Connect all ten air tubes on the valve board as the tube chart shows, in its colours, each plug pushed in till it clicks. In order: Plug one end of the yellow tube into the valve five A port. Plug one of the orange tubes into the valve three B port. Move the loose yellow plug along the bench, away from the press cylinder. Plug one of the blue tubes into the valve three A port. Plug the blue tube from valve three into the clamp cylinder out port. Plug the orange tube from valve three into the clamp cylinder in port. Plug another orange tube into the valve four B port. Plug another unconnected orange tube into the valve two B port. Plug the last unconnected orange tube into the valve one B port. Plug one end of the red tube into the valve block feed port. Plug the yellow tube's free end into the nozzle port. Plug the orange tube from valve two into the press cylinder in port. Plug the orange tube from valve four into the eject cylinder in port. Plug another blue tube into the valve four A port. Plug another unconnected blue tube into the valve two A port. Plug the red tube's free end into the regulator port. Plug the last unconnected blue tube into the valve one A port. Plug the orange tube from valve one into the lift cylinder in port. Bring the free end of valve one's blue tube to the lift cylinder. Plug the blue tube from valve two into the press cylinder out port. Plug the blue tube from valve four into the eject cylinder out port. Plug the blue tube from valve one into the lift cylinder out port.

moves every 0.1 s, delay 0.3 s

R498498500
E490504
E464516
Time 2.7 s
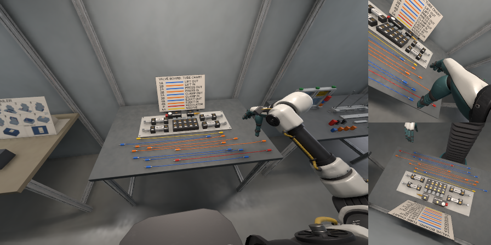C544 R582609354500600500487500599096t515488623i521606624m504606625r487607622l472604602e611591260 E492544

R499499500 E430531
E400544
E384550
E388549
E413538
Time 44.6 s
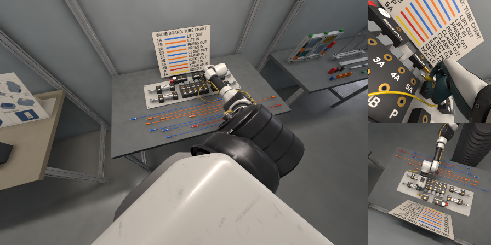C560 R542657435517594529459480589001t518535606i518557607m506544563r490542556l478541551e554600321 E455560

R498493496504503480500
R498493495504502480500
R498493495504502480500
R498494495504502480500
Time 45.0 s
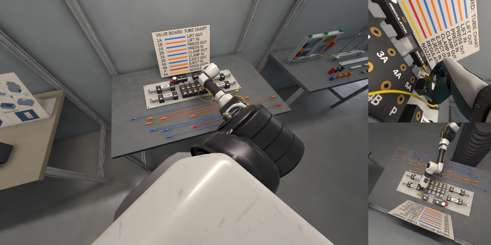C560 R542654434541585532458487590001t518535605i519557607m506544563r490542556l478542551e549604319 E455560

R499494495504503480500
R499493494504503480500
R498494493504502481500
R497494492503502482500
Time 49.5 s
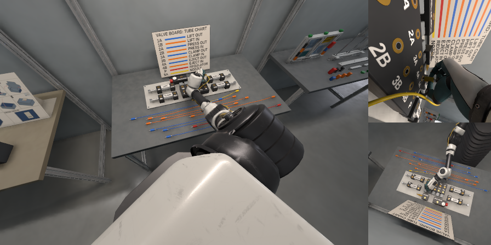C560 R538656428572561532460499592000t515536604i519557607m506545563r490543556l478542551e536611316 E455560

R500518495
R500518495
hold
hold
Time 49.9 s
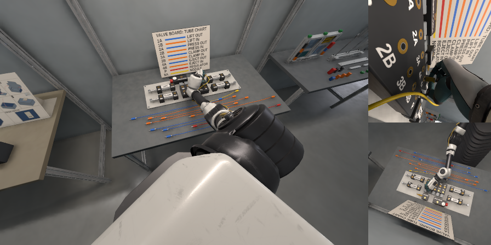C560 R538658429572561533460498592000t512537604i519557607m506546562r490543556l478542551e535611317 E455560

hold
hold
hold
hold
hold
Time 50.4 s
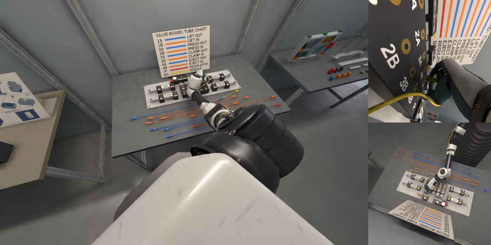C560 R538658429572561533460498591000t511537604i519557607m506546562r490543556l478542551e535611317 E455560

R501514495
R502511496
R502512496
R502514496
R501515496
R501516496
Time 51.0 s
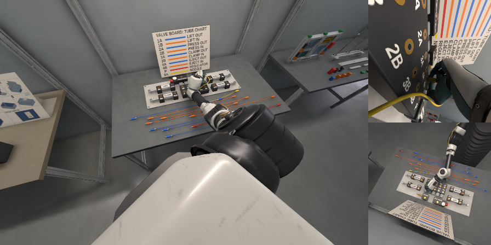C560 R538659428572561533459498591000t512537604i519557607m506545562r490543556l478542551e535611317 E455560

hold
hold
R501516496
hold
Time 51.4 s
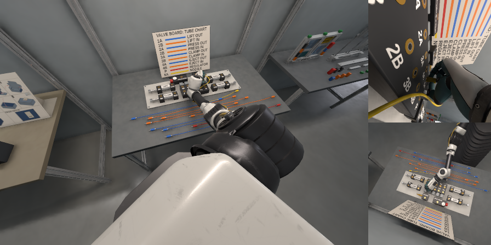C560 R538660429572561533460498591000t511536604i519557607m506546562r490543556l478542551e535611318 E455560

hold
R501506497t508517491i503483489r500500501
R500497498t507508497i501492495m500498506r500499504l501498502
R499495499t505497503i499503500m500496508r500498508l500499505
R499494498t505493502i499507501m500499511r500498505l500498505
R496491497501501499500t505493501i499508500m500500510r500499504
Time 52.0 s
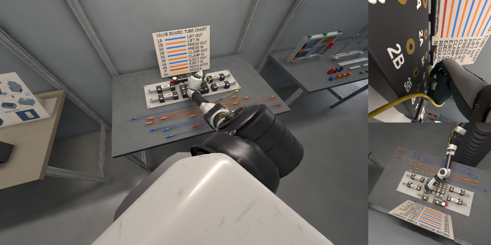C560 R538659429572562533460499591000t512536604i519557607m506546562r490543556l478542551e535611317 E455560

R494486496502502498500m500501508r500500504l500500502
R489478494504502498500t501499500i500501500m500501505l501500502
R486471491507502499500m500501501
R491459488511502501500r500500501l500500502
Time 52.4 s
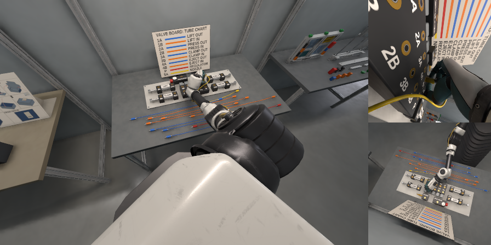C560 R537657427573561532460499592010t518529607i518565608m506543573r490540562l478539556e536611315 E455560

R502452485513502503500m500500499l500500502
R523458484511500501500t499501500m500500499
R539471482508497498500
R551485481504495495500
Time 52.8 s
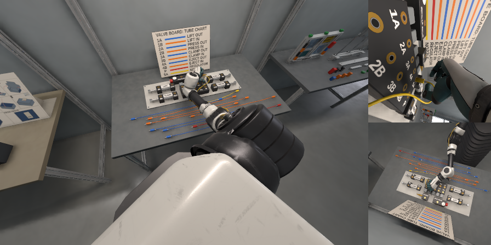C560 R533645424574557536463489592010t518529607i518565608m506544575r490541566l478539559e542613311 E455560

R553494481500493493500
R554501481496492491500
R552504481493492489500
R551508481491494489500
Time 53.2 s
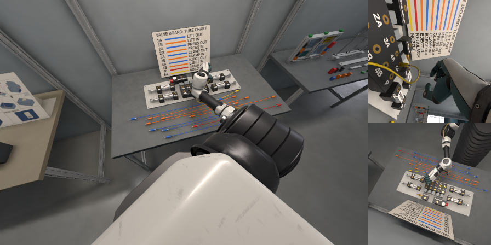C560 R548635417573552545458482589009t517529607i518565608m506544574r490540566l478539560e568605306 E455560

R550513482489497491500
R547521482488501496500
R543526482487504501500
R536530483488506508500
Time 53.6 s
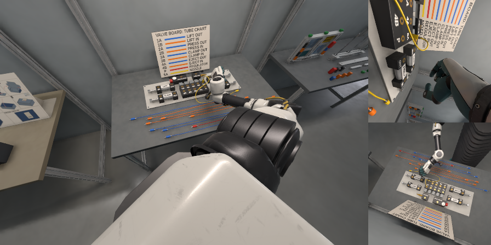C560 R568638410575546548448496585009t517530607i518565608m506544574r490540566l478539560e588580307 E455560

R529529486491508513500
R521527489493509516500
R516525491495510517500
R511521493497509516500
